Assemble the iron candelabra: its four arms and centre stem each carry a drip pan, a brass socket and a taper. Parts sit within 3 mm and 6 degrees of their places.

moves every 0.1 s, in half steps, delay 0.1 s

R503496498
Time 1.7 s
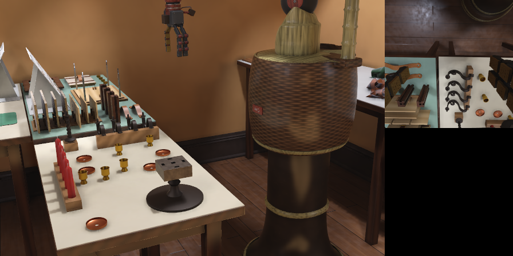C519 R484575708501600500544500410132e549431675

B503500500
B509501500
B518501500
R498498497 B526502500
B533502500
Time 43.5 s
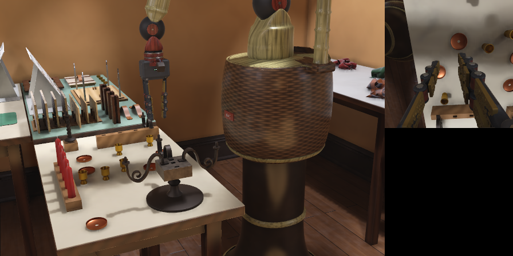C519 R469608608501600496407499463034e509442620

R477516619502500499500
R477520619502498499500
R478522617
R478524617
R478526617502500499500
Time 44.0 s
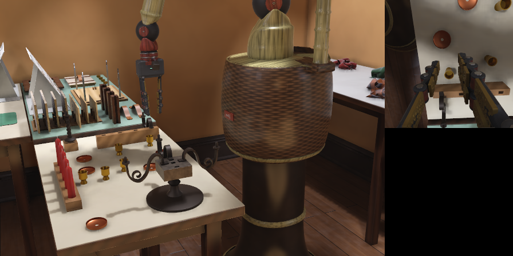C519 R464613638502600494407499462034e502447639

R479530616
R479532611502498499500
R484534593
R486532575
R493526551503500501500
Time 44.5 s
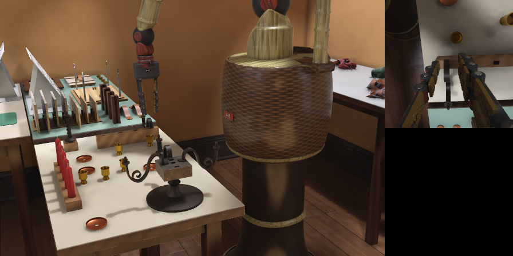C519 R458621666503600493408500462034e496456658

R497516531
R499506513
hold
R502498499
hold
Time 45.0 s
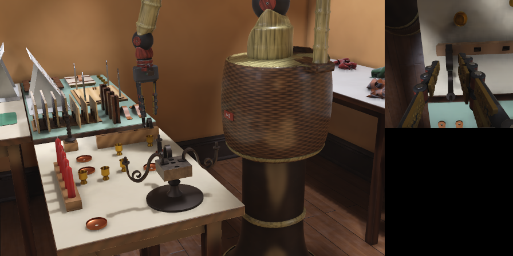C519 R456625673503600494408500462034e494460663

hold
hold
hold
R502496496
hold
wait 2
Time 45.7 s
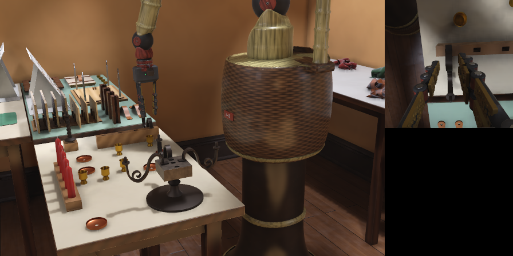C519 R456625673503600494408501462034e494460663

R504510499
R503526501
R504538499
R501540502500500500466
R504534499
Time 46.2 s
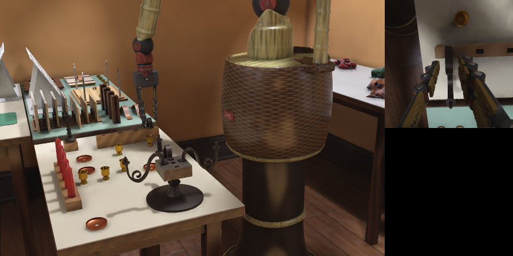C519 R457631673503600494408501462034e492464663

R502522499
hold
hold
R504496499
hold
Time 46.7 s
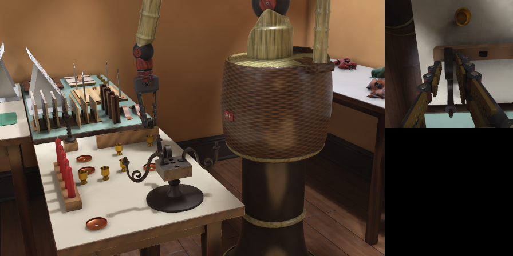C519 R456635673503600494408501462022e489469664

hold
hold
hold
hold
R504482499
